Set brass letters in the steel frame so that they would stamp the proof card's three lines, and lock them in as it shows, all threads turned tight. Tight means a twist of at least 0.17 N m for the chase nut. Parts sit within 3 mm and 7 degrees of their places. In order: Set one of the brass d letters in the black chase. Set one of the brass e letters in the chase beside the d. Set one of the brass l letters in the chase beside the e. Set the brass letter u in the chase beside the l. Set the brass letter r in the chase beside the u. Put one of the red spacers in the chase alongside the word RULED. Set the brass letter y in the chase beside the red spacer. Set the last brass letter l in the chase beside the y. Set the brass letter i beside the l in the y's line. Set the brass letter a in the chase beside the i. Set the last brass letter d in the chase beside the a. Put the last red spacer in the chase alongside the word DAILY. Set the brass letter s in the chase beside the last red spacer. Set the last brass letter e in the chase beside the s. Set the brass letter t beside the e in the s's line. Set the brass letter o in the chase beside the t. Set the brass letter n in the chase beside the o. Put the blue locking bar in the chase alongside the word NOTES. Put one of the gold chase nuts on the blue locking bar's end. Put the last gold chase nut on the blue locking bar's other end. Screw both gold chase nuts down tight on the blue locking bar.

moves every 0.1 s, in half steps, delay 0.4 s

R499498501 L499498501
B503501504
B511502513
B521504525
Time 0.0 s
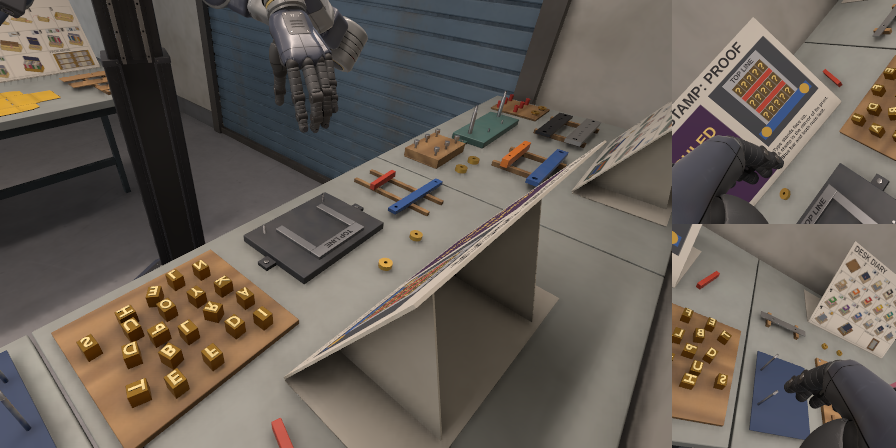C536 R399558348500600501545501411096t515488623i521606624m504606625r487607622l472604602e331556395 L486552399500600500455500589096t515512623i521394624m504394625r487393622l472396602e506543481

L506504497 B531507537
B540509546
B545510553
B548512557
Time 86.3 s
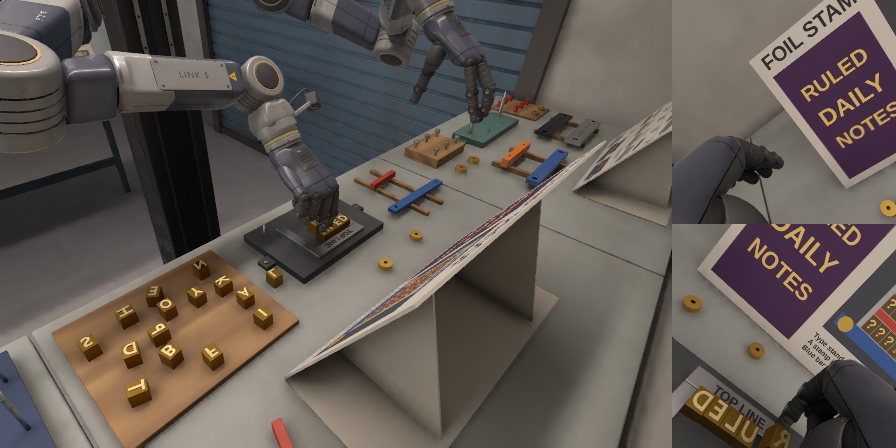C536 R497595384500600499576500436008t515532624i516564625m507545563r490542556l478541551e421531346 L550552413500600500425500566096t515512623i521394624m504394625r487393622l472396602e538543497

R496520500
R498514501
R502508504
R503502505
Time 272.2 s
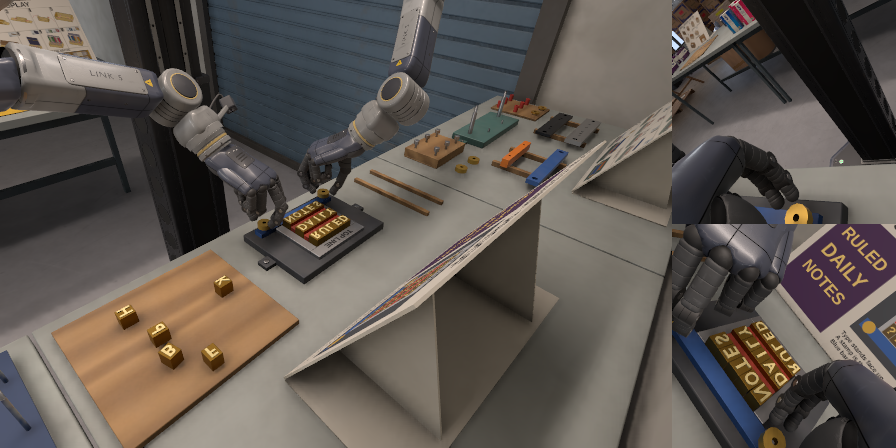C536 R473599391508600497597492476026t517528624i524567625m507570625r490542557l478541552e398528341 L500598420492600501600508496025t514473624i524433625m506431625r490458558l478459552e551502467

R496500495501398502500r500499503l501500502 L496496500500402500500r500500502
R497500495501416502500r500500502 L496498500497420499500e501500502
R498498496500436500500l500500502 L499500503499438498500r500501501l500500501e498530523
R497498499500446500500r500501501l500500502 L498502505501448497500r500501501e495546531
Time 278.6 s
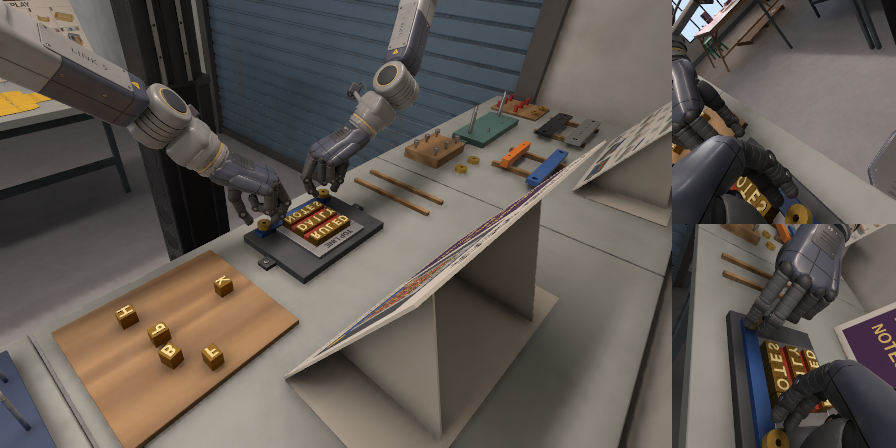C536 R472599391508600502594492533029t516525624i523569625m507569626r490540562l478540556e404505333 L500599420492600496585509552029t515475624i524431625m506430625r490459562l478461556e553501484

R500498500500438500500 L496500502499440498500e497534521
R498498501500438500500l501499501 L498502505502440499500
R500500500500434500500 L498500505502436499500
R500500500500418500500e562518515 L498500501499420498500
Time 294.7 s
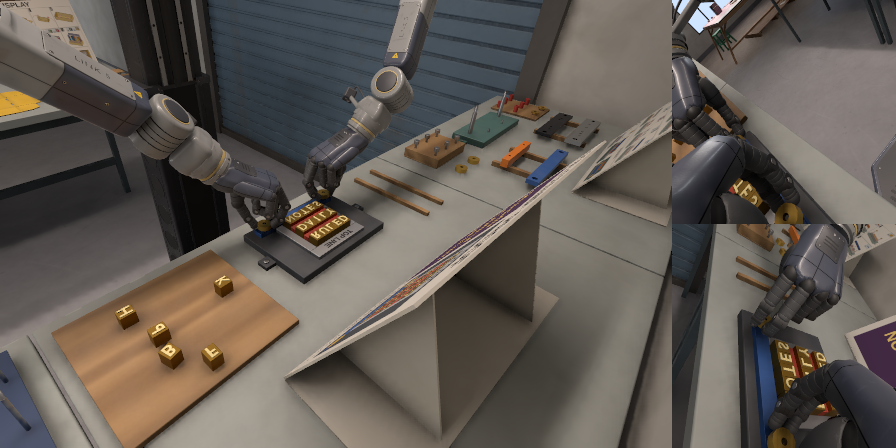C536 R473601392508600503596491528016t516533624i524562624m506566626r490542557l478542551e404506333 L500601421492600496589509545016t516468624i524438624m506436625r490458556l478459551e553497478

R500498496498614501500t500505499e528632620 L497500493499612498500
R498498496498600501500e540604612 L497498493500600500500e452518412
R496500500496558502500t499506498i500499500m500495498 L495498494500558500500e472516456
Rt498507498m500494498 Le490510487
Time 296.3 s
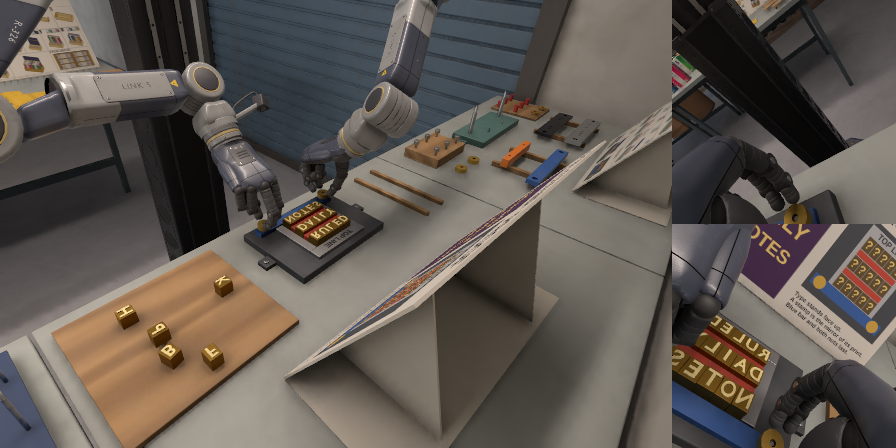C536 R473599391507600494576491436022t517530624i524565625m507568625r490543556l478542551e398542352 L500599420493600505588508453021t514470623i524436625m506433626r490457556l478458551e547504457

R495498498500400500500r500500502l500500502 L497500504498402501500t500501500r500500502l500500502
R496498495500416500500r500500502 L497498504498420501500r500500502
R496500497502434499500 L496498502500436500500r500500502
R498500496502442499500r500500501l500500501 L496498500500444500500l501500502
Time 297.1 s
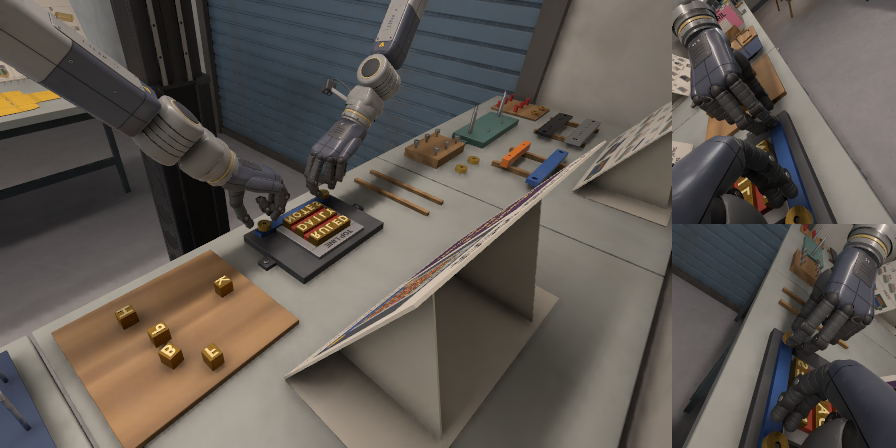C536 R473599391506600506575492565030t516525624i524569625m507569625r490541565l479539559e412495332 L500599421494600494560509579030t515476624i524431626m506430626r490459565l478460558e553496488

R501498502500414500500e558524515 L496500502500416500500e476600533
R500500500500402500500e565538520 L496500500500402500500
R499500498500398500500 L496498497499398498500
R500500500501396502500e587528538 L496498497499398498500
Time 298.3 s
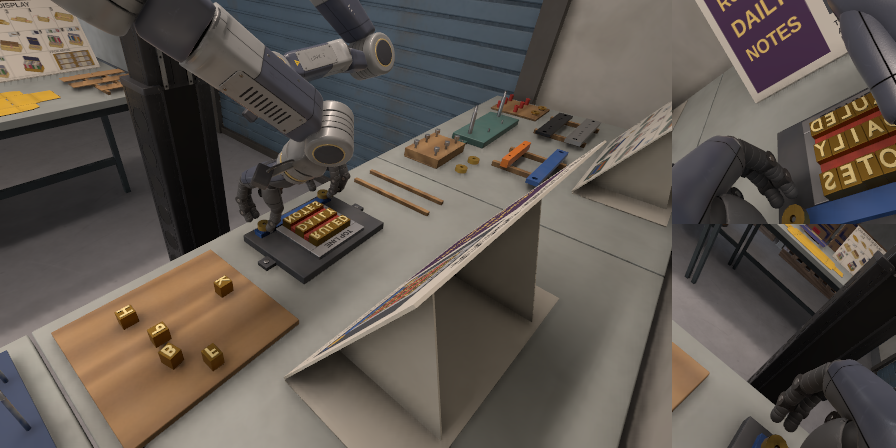C536 R473600391493600505419491558030t516525624i524569625m507569625r490541565l478539559e452502346 L499600421507600496410508542030t515476624i524431626m506430626r490460566l479461560e522552493

L498498501
hold
Rt499502500i500499500m500497500 Lt500497500i500504500m500503500
R498498501500504500500t499510500i500490500m500489500 L498498501500502500500t500489500i500512500m500512500
R500498500500508500500t500512500i500489500m500488500 L500498500500506500500t500492500i500507500m500507500
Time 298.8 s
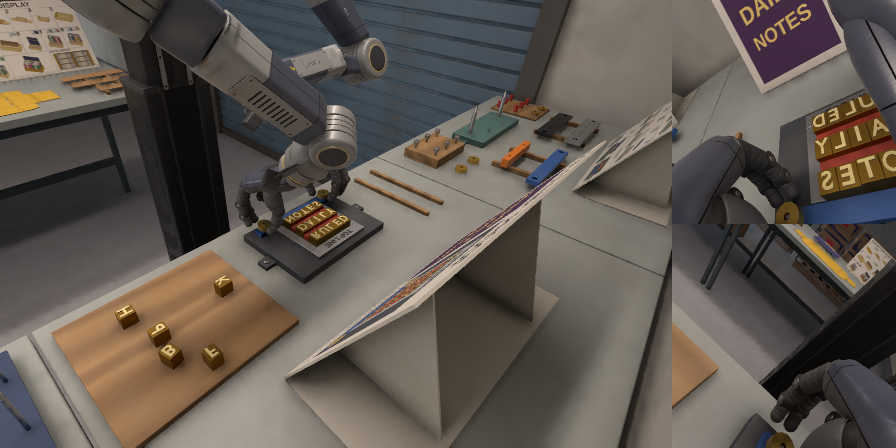C536 R473601391493600505416491553030t516525624i524569625m507569625r490541565l478539559e453503347 L499601420508600497408509538030t515476624i524431626m506430626r490460566l479461560e520554493

R498498501500522500500t500499500i500490500m500494500 L500498500500522500500t500494499i499504499m500503499r500500499l500500499
R497500504500538500500m499499499 L498500501500538500500t501490497i499503498m500502497r500500497l501500497
R497500504500566500500t500508498i500500499m499495498 L500500500498568501500t501488496i499505498m500504497
R496500502497596499500t501515497i499500499m499494498r500500498l501500498 L503498501498596501500r500500497l501499497
R496500500500608500500t501517496i499498498m500493497r500500497 L503498501500608500500t500488497m500506499r500500497l501499497e610344499
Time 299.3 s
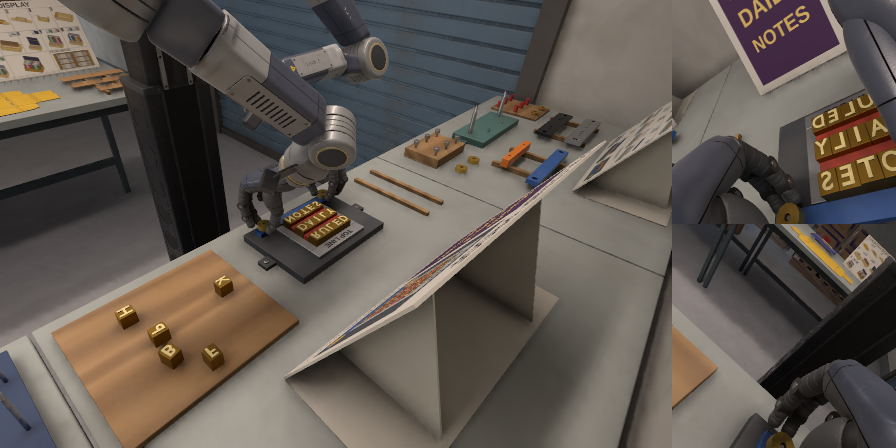C536 R473601391493600505417491556020t515528625i524561625m507563626r490541565l478539559e452503347 L499601420508600497409509540019t515471625i524438626m506437626r490460566l479461560e520553493

R496498500502606499500i499496498l501500497 L503498501500606500500m500505499
R496498502500604500500t502513497m500492497r500500497 L503498501500604500500m500504499r500500497l500500498e556366496
R496498502500604500500t502512497i499496499r500500497l501500498 L503498501498606501500
R496498502499602498500m499490496l500500498 L504498498498604501500t498488497r500499497l500500498
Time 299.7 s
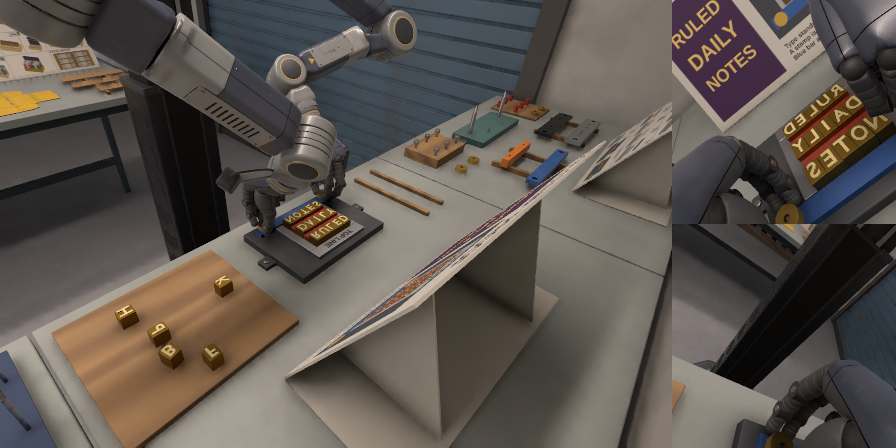C536 R473601391496600507453492588017t515528625i524558625m506562626r490541565l478539559e439504339 L499601420505600493438509578017t516470624i524439625m506437624r490460563l479461557e538536495

R496500502497600499500r500500497l500500498 L504498498498600501500
R496498502500594500500 L503498496500594500500
R498496501502570499500i499495498r500501497l500501498e491494500 L503498496500572500500t497488496r500499498l500499499
R497498499500548500500e485510501 L503498496500548500500
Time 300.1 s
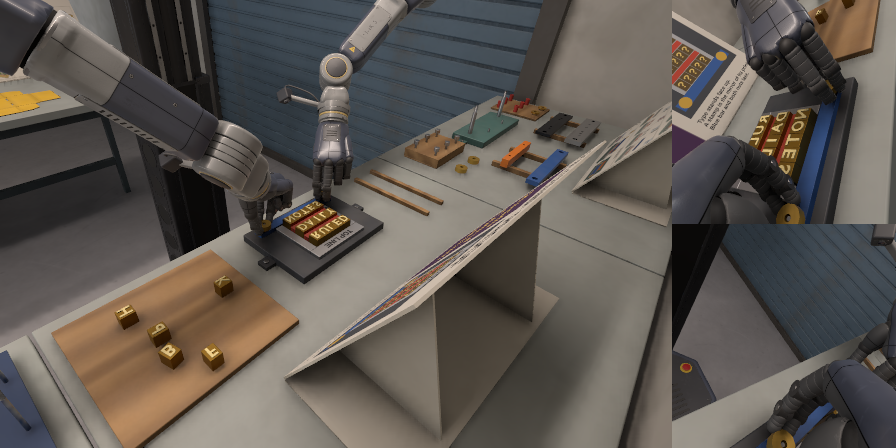C536 R473601391502600508530491595016t514530624i523559624m507563627r490541561l479539556e417503333 L499601421499600492512508599017t517470625i524439625m506438625r490460559l479460554e552507493

R496498500497538499500 L501498497498538501500
R496498500497536499500t501510497r499501499l500501498e476528505 L500498496498536501500t497490497i499506498r499498499l500499499
R497498499498536501500e469534506 L500498496499536498500
R496498497498536501500 L500498496499538498500
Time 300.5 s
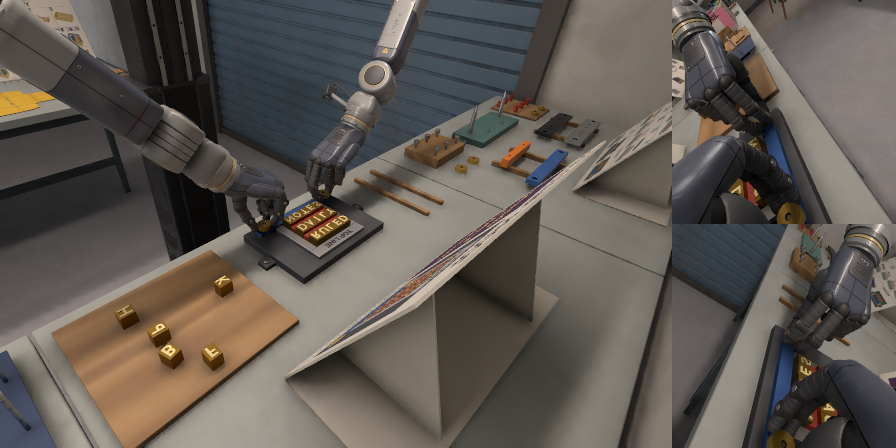C536 R473601392507600506582491556015t515531624i523559625m506563627r490541558l479540553e411499332 L500601421494600495570508571016t517469624i524438625m506437625r490459557l479460552e553496483

R497498499497558499500r500501499 L499498494500560500500e493510452
R498498501497590499500 L499498494500592500500e486528434
R499498498500608500500 L498498492497610499500e478540420
R499498498498614501500 L499498494499614498500e466532401
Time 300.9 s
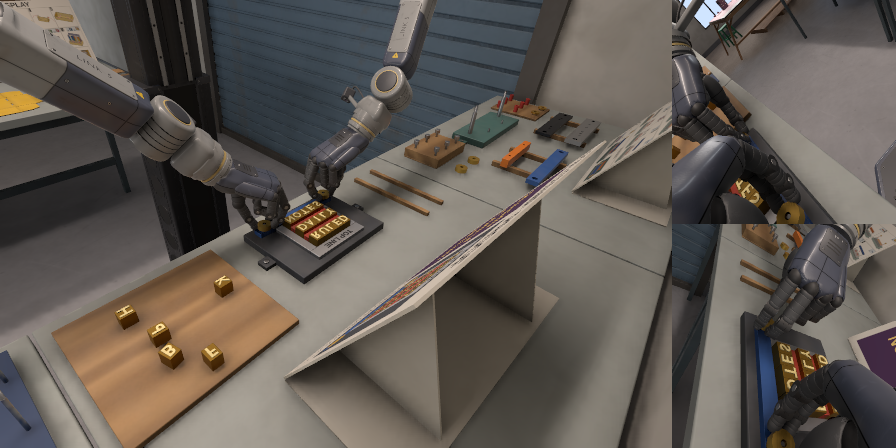C536 R473601392508600504595491531015t515532624i523559625m506564627r490542557l478541551e405505333 L500601421492600496587509548016t516469624i524438625m506437626r490457556l478459551e553496478

R499498498498616501500e505656624 L497500495500614500500
R499498498498614501500 L497500495500614500500
R496498500499580503500t498509497 L497498495500582500500m500507497e458508425
R492498502497536504500 L496498497501536497500
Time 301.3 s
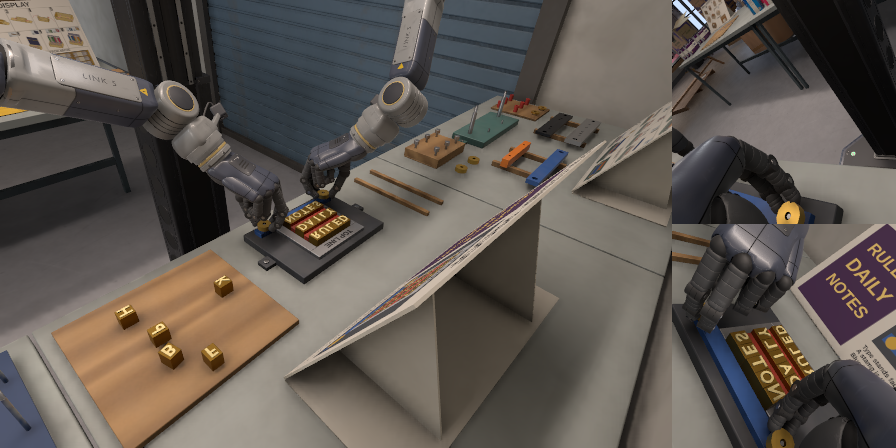C536 R473601392509600499595492471015t516532624i523560625m506564627r490543556l478541551e395528342 L500601421491600501599509489016t515468624i524438625m506436626r490457556l478458551e551501465

R494498501496508502500
hold
Rt497508498i499494498m500491496 Lt500492498
R494484501498496501500t499504499i500497499m500496498 L497494499498496501500t500496499i499503499m500503499
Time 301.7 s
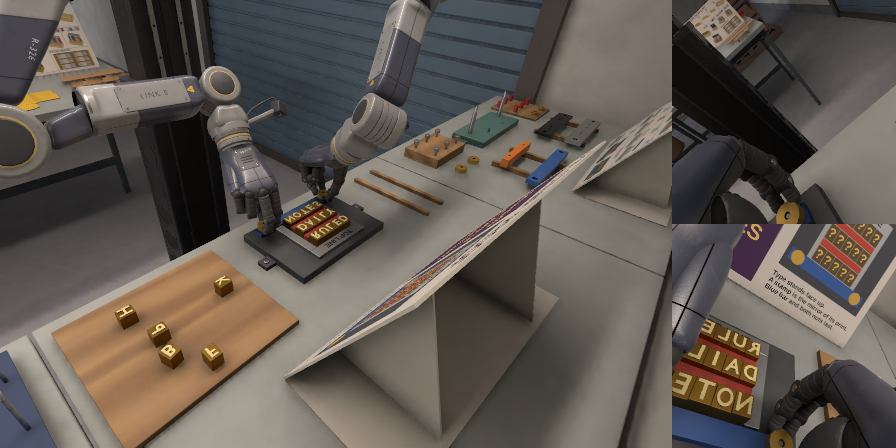C536 R473601391505600494549492413015t517531624i523560625m506563626r490543556l478541551e397555368 L500601420494600507564509424016t514468624i524437625m506436626r490457556l478458551e541503445

R494466501498490501500t500499500i500501500m500501500 L497486499498488501500t500501500i500499500m500499500
R496464502499458498500t500499500i500502500m500502500 L497482499500456500500t500502500i500498500m500498500
R499480503499420498500t500493501i500507501m500509501r500499502l500499501 L498486501500416500500t500503500i500497500m500497500
R496494502500400500500t499493500i500508500r500499504l500499503 L501494502500392500500t500506500i500494500m500495500r500501502l500501501
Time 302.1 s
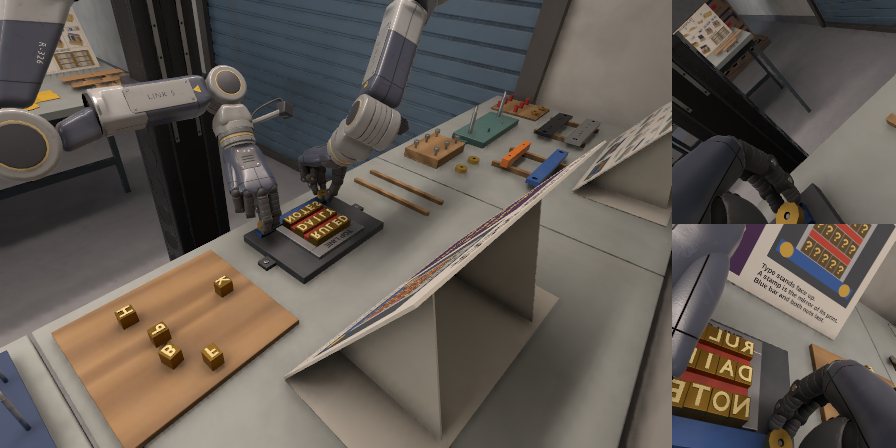C536 R473601391504600493546492411016t517531624i523560625m506563626r490543556l478541551e397557370 L500601420495600508561509422016t514468624i524437625m506436626r490457556l478458551e541503444

R496498502500396500500t499495500i500506500m500505499l501498506 L501498502500386500500t501505500r500502504l500501504
R495498504500394500500m500501499r500499506 L500500504498386501500r500503505l500501503
R495498504500394500500 L498498505498386501500r500501506l501501505
R495500503502396499500r500499505l500500503 L496498506498390501500
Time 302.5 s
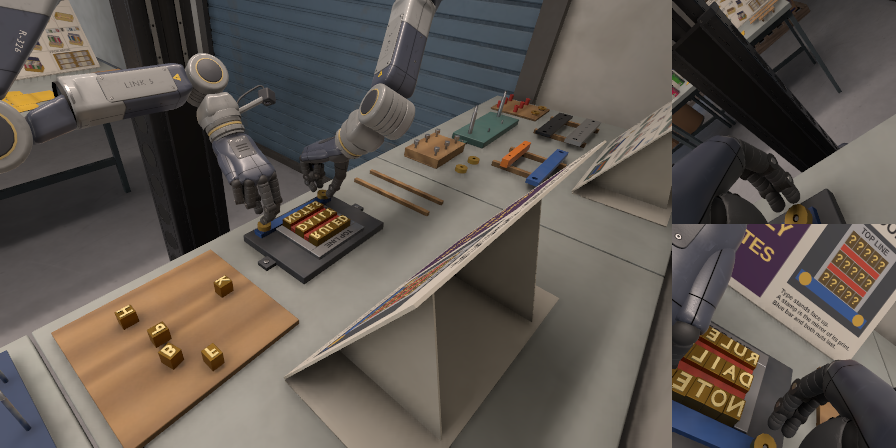C536 R473596391507600494570491429020t516529624i524563625m507565626r490542556l478541551e395547357 L500599420493600505584509446021t513470624i524435625m506434626r490457556l478458551e546502454

R496500500502400499500r500500502l500500502 L495500504500394500500m500501500r500500504l500500503
R496500497502414499500r500500502l500500502 L496500502500406500500t501501501l500500502
R498500496503432501500 L496498502498426501500r500500502
R499500498500444500500 L496498502497442499500
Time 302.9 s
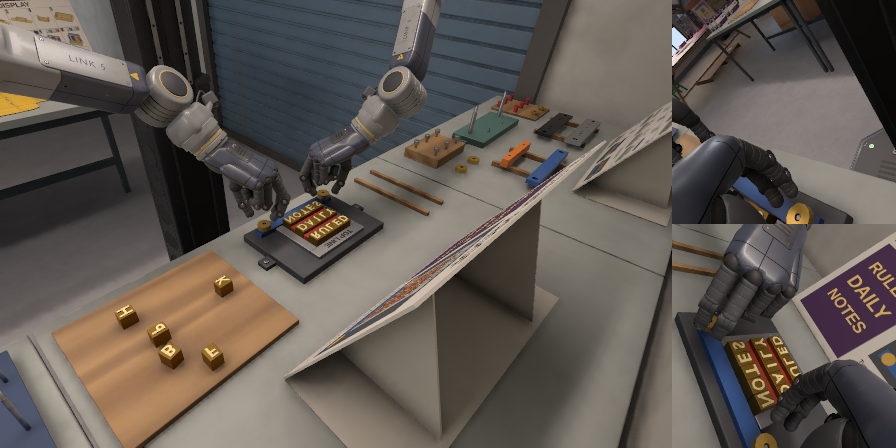C536 R473596391508600499600492499030t516524624i524569625m507570625r490541563l479539557e397514336 L500599420492600498596508528029t514475624i524430625m506430626r490460561l478460555e553500479

R500498500500448500500 L496498502497446499500r500500501l501500501e498514505
R500498500500442500500 L496498502500438500500e495546536
R500500500500424500500e562488510 L497500504500418500500l501501501e479600572
R500500500500408500500 L497504504501412497500e463630575
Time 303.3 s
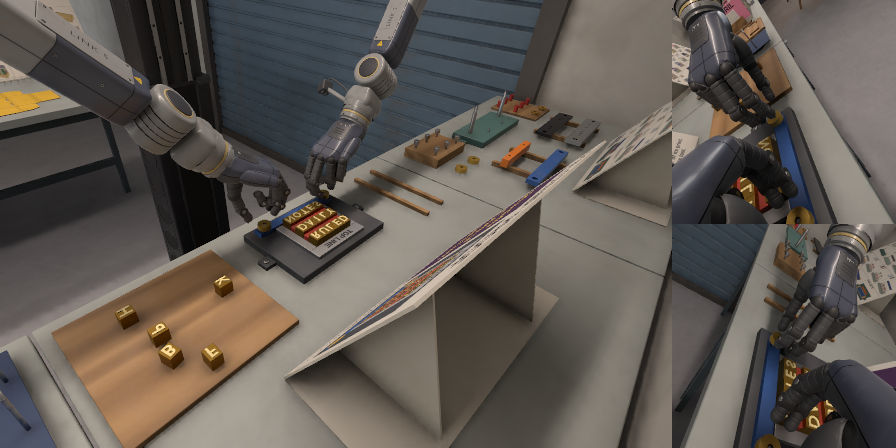C536 R472596391507600505581492558030t516524624i524569625m507570625r490541566l478539559e410493332 L500599420494600493556509583030t515476625i524430625m506431626r490460565l478460558e554495486

R501498502502400499500e564528514 L498512505501436497500
R500500500502396499500 L498518501499466498500
R498502496498396501500e562558524
R501500497498396501500 L497502499500498500500
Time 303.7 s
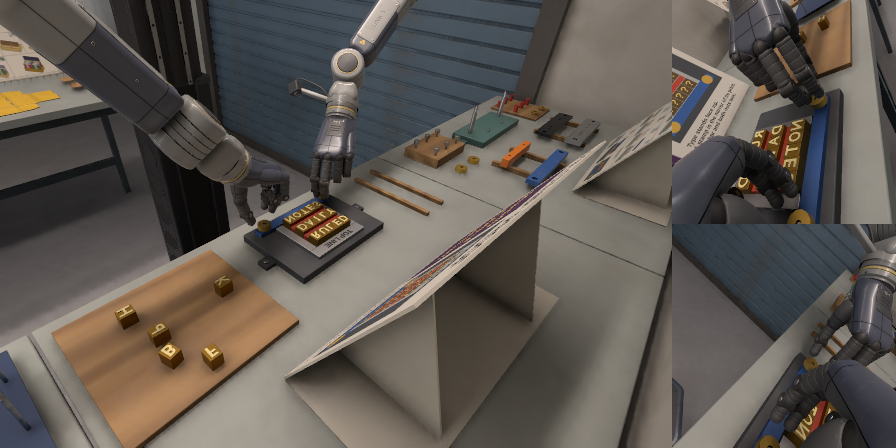C536 R473595391504600507545492589030t516524624i524569625m507570625r490541566l478539559e422488333 L499598420498600491509509599030t515476625i524430625m506431626r490460566l479461559e552506494

R499502498498398501500
R502502504501406502500
R501510506501436502500e556526538
R497518504500468500500e522534518
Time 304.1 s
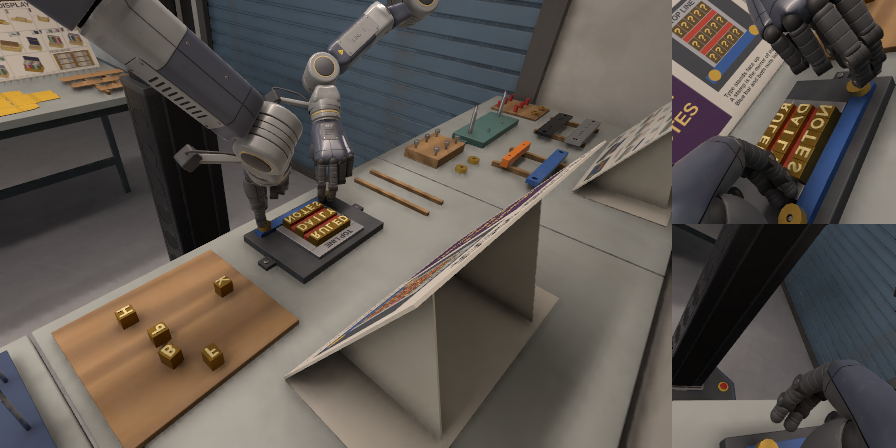C536 R473595391498600508470491595030t516524624i524569625m507570625r490541566l478539559e436495337 L500601420502600491477509597030t515476625i524430625m506431626r490460566l479461560e545522501

R496512500499488498500e508522507
Re501510502
R498500501500500500500 L497500499
R498500501
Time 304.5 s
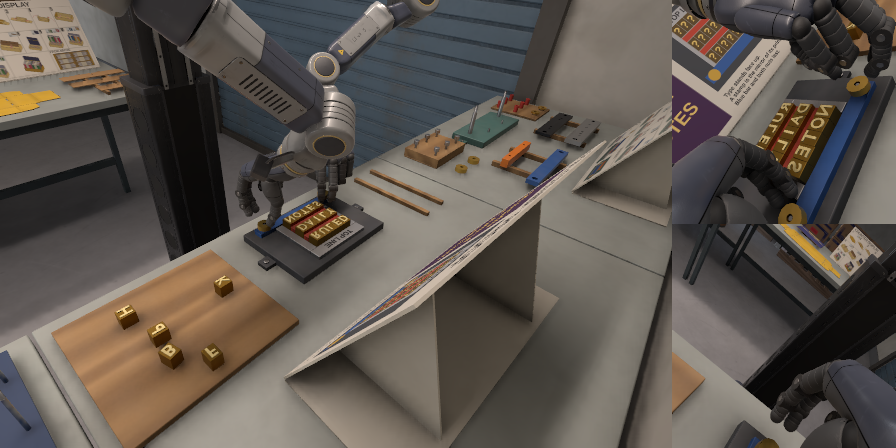C536 R473597391493600505419491558030t516524624i524569625m507570625r490541566l478539559e452499346 L500601421501600491477509597030t515476625i524430625m506431626r490460566l479461560e545521501

hold
Lt500492500i499506500m500507500
R498498501500504500500 L498500501500504500500t500487500i499512500m500512500
R496500502500514500500 L498500501500512500500t500495499i500505500m500503499
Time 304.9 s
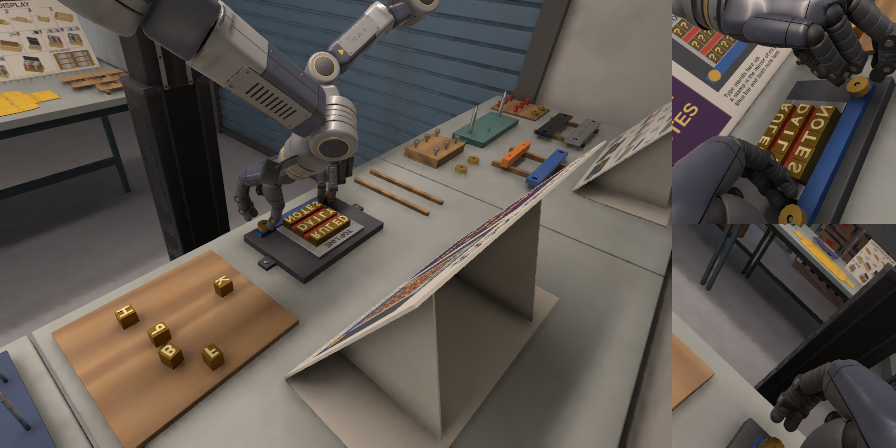C536 R473598391493600505416491553030t516524624i524569625m507570625r490541566l478539559e452502346 L499601420502600491478509597030t515476625i524430625m506431626r490460566l479461560e546522501

R496500502500528500500 L500498500500528500500t500495498i500499499m500499498r500500499l500500499
R496500500500548500500 L500500500500548500500t501491496i499499498m500501497r500500497l500500497
R496500500499580498500 L501500497499578498500t500489496i499502498m500503498l501500497
R496500500499604498500 L501498497499600498500t500490497r500500497
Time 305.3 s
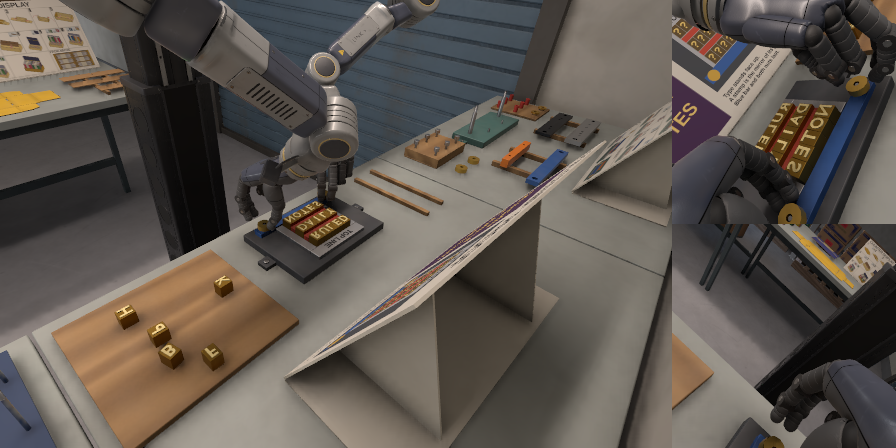C536 R473598391493600505416491554030t516524624i524569625m507570625r490541566l478539559e452502346 L499601421501600491479509597020t515472625i524436626m506437626r490460566l479461560e546521501

R496498500500614500500 L500496496500610500500i500504500m500503500r500500497l501499497
R494498501500616500500 L500496496500612500500
R495498503500614500500 L501496497500612500500t498491498r500500497l500500498e499474419
R495498504499612498500 L501498497500608500500i499504499r500500497l500500498
